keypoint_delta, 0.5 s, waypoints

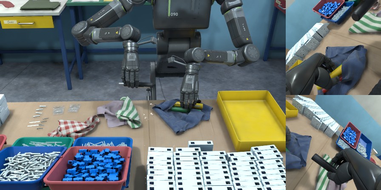R -41 667 1149, 1 100 -8, 1 -8 -100, 18, tips 16 27 125, 21 60 125, 4 60 126, -12 58 122, -28 57 109. L 182 769 1142, 0 100 0, 27 0 96, 20, tips 16 -28 124, 21 -63 125, 4 -63 125, -13 -62 122, -27 -59 110. Base. Camera 808, -1 53 85, 100 1 0

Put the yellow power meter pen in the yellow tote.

R500500500500498485500501514t499515496i499491497m500498499r500498499l500500500 L500500499496500485504500514t501486496i500507498m500503499r500503499l500500500 B500500500
